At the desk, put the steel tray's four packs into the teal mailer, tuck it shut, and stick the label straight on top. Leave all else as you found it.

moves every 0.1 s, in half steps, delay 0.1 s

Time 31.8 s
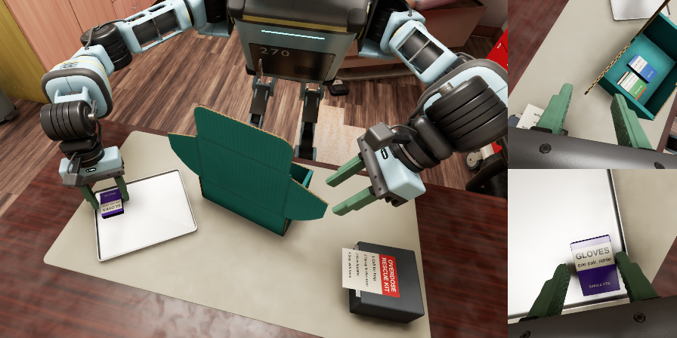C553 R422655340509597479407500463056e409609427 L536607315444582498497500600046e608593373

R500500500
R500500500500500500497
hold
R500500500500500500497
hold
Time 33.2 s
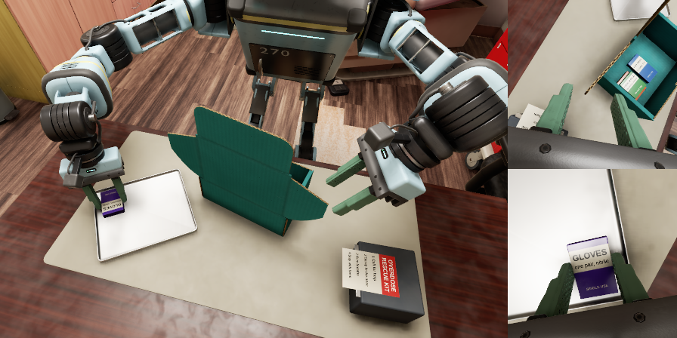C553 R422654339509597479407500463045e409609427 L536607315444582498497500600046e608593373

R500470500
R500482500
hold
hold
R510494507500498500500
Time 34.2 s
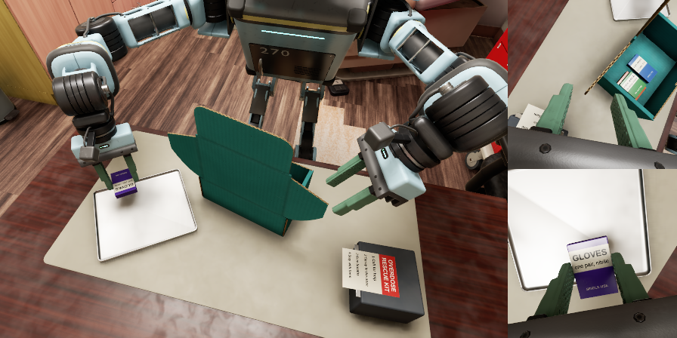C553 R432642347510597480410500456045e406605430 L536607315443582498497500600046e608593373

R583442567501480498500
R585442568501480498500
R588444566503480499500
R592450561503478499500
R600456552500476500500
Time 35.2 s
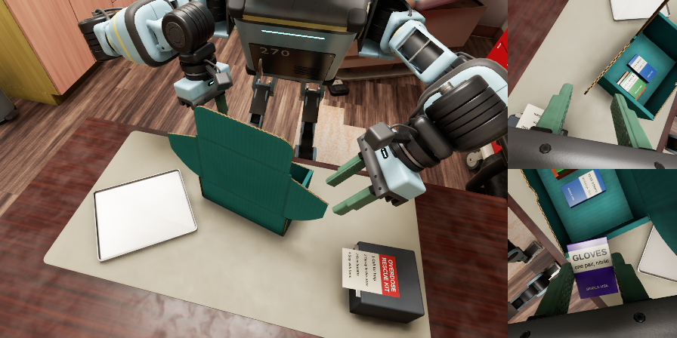C553 R485624369517598486438500422045e415597420 L536607315444583498497500600046e608593373

R574562431500480500500
R567564431498482499500
R554562444498486499500
R538560460498490499500
R521558476
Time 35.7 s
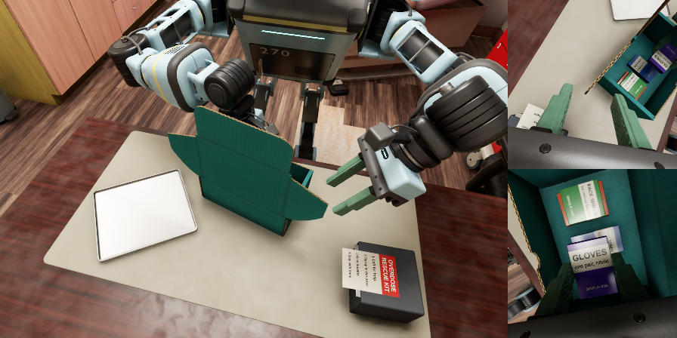C553 R502638354519598490451501413045e433604407 L536607315444583498497500600046e608593373

R506554487
R501546496
R499534497500500500511
R500518500
hold
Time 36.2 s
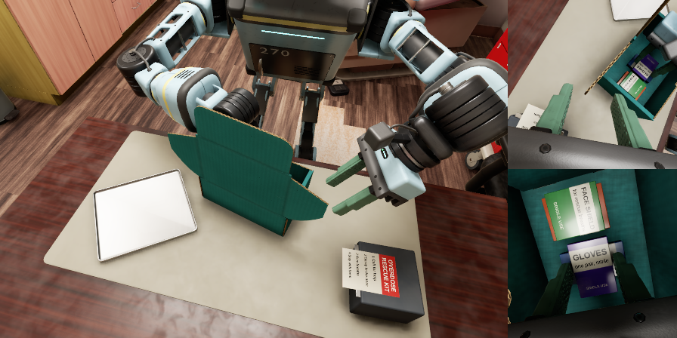C553 R505652351520597490453501412055e436610406 L536607315444582498497500600046e608593373

hold
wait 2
R500488500
R500474500500500500490
R496450502498502499500
R489430505495506497500
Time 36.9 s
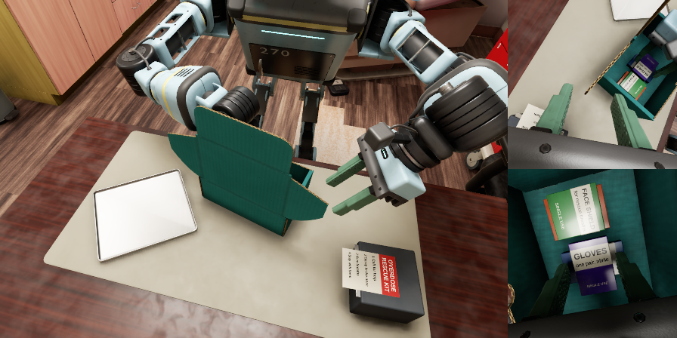C553 R505650351520597490453500412046e436609406 L536607315443582498497500600046e608593373

R472416510491516492500
R456412519487528487500
R447408522485534483500
R442408522483534482500
R435412522483534482500e429470556
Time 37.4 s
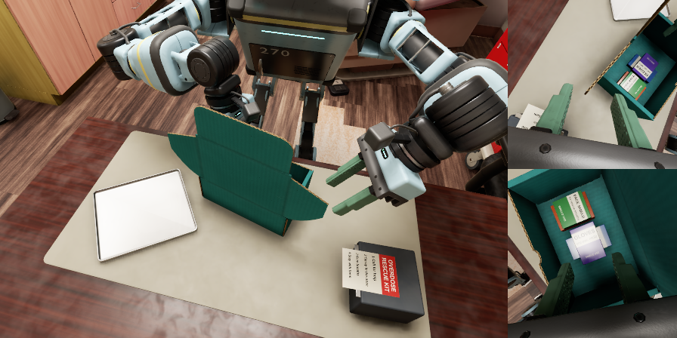C553 R496627354526594476436497423046e425601412 L536607315443582498497500600046e608593373

R427418519483534482500e435476558
R417430513485530483500e441488560
R407450506489524488500e444494563
R410474498493516493500
R421494493
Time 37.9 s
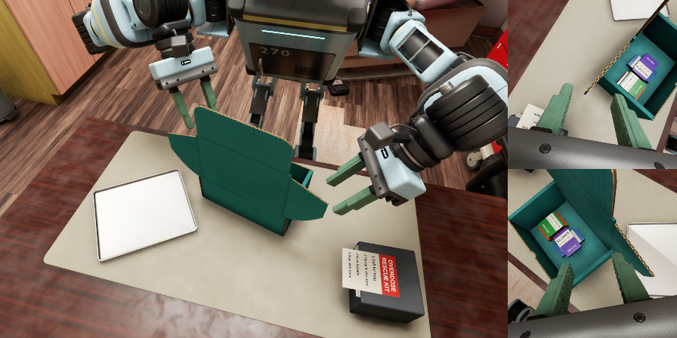C553 R475607359529584454416499445046e407596428 L536607315443582498497500600046e608593373

R443508491
R467508492500500500500
R486504496
hold
hold
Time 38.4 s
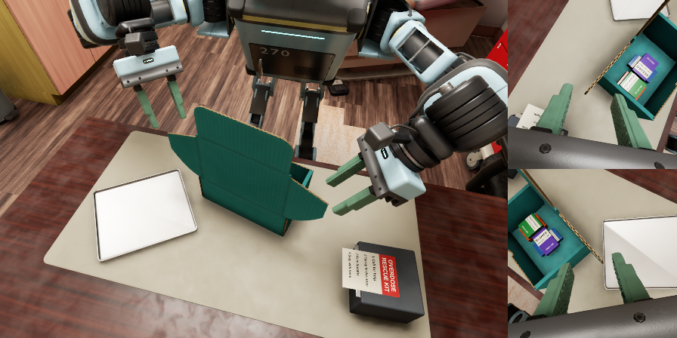C553 R461607357529583452415500448046e402598435 L536607315443582498497500600046e608593373

R504512493500500500497 L493510500500500500497
R509524487 L484524502
R514542476 L472542503501500498497
R517552471500498500500 L462550503
R514546476 L466544504500500500497
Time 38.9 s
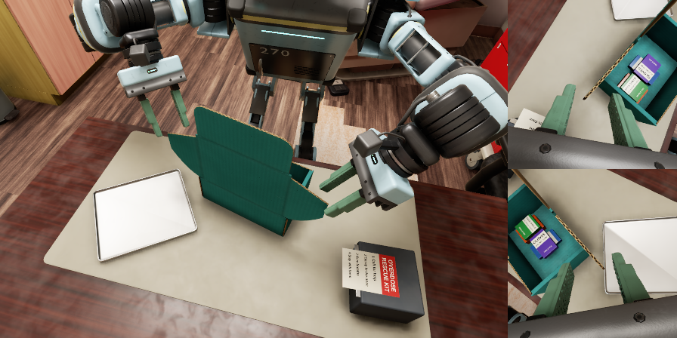C553 R463612354529583452415500448046e403601434 L533612316444583498497500600040e606596373

R508530484500502500497 L478530505498498499500
R508514498502510501500 L493514507498490499497
R508504510503518502497 L502504511499482497500
R509500515503526502500 L509500515501474496497
R512500518505532503497 L510500518502468494500
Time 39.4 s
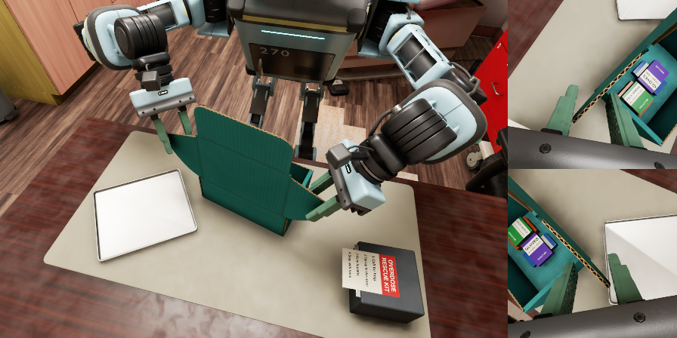C553 R466619351525584451412500453037e405603431 L528619317445584494490501599034e607600373

R517500518506536502500 L506500523502464494497
R523500515507540500497 L502500526502460494500
R529500514509542501500 L495500530504458493497
R531500511509542501497 L489500531504458493500
R531500508507544500500 L488500528504458493497
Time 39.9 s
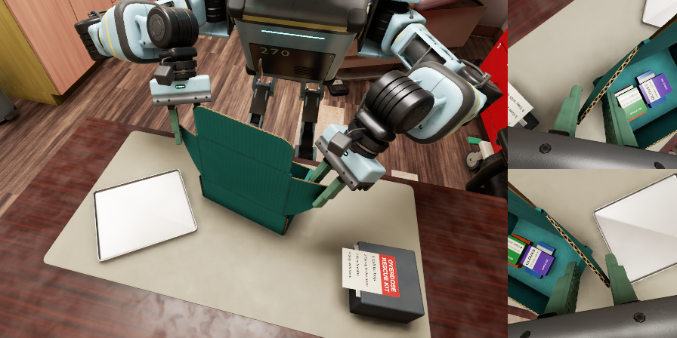C553 R470619356506587451401500487031e410600426 L530619324456587478456500590026e614599374

R530500505508544498497e545476458 L487500527506458492500
R531500501508542498500e539460466 L483500525506458492497
R530500498508542498497e538446472 L482500524506458494500
R527500496508542498500e537446477 L482500519505458496497
R522500493507540497497e538450479 L483498515505460496500
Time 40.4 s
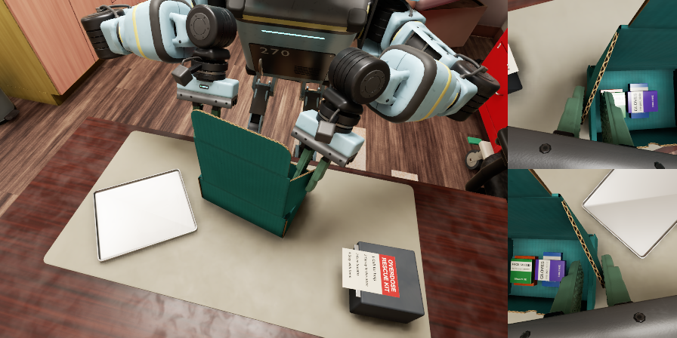C553 R478619357488591459404500528023e420591416 L526620331473591468424500565020e609595373

R517500492507538497500 L483498511505462496497
R513502494504534498497e531460489 L487502508504466498500e477494499
R510502499493520503500e513458502 L496502507495480504497
R509506508486506507497e501476506 L502506511486494507500
R510510514479500510500 L507510512479500510497
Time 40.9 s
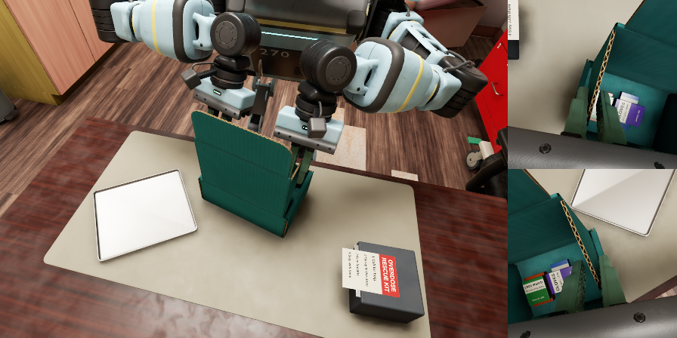C553 R482620356477592467418500557017e429580412 L523620334484592464408499538012e602592373

R507514514475500512497 L508516513475500512500
R507518514473500516500 L507518514471500515497
R507520514470500516497 L509520515470500516500
R509520515470500516500 L507522514470502516500
R510520514470500516497e521488490 L506524513471502515500
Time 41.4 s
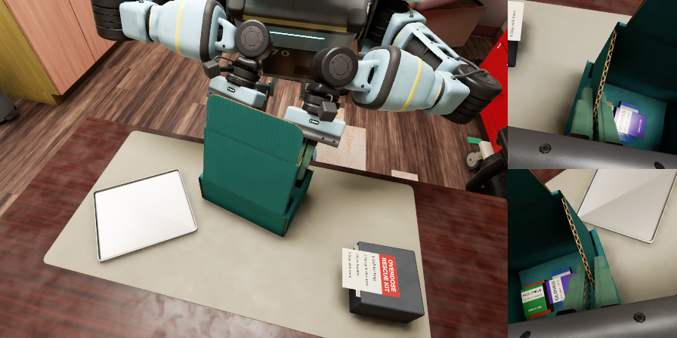C553 R485624360466577446417503556007e429579412 L525624338473577442408497538003e614599374

R509520511470500516500e531474489 L507524512471500515500
R505518511474500514500e537470491 L508522510475500512500
R504516508478500512500e534472492 L504520508479500510500
R502512504482500510500 L504518505485500509500
R501506503489500505500 L502510501492500504500
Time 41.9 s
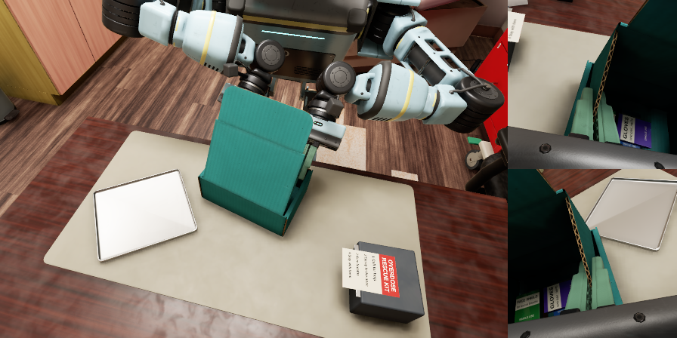C553 R487630363457556429417506555002e438574409 L527629341463555425409494540002e623608377

L500506500
hold
hold
L501504498501500498520
hold
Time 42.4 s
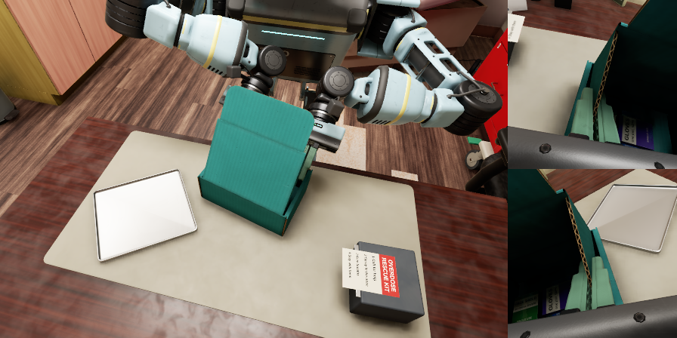C553 R487630364456552427416506555002e439574408 L527630342462551423409493541002e624610378

hold
L501500498
R501500498 L503498499
L504492508
L507484522497500501500
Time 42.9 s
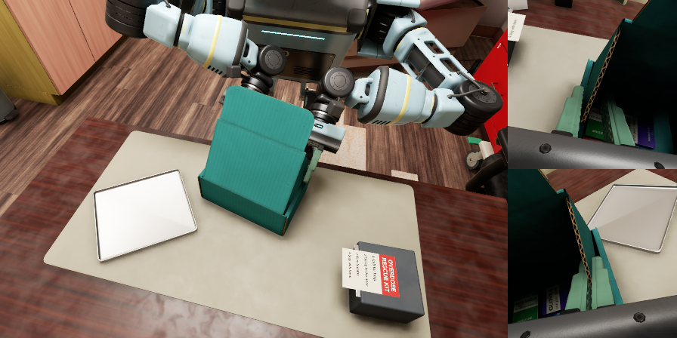C553 R487630363456552427416506555002e439574408 L527630342462552423409494541022e624610378

L517472540494504501500
L524462547491512499500
L526464522484532492500
L522476488479552484540
L519484472477560480540e587470550
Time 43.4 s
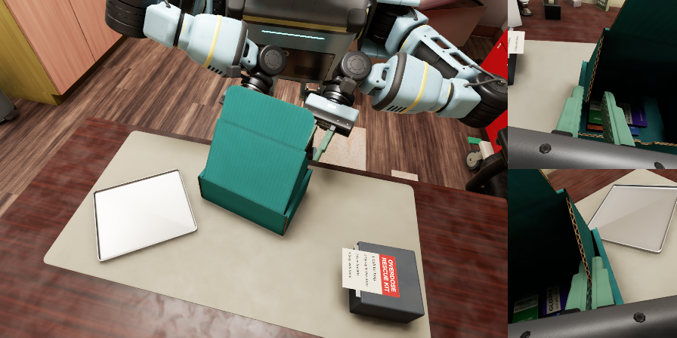C553 R487630363456552427416506555002e439574408 L532622349451546426417502556024e633607381

L514488468477562480540e575466547
L509492475478558483540e554466538
L507494483479552484533e531456525
L502494489481546485500e514450514
L500496493484538487500e509462508
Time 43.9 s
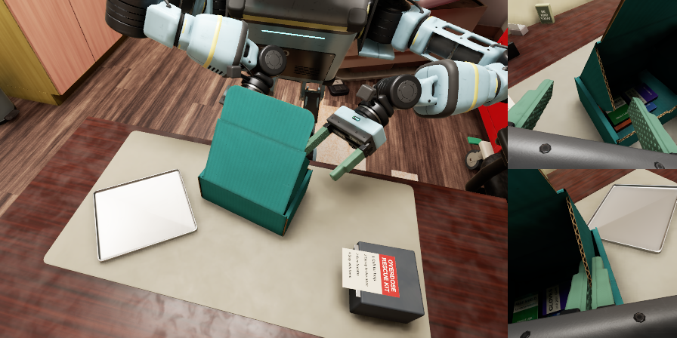C553 R487630363456552427416506555002e439574408 L535619343425543450459528587093e650598392

L501498496488532490500
L501498496488532490500
L498496499488532490500
L497498501488532490500e491514492
L496500502488534490500e487534487
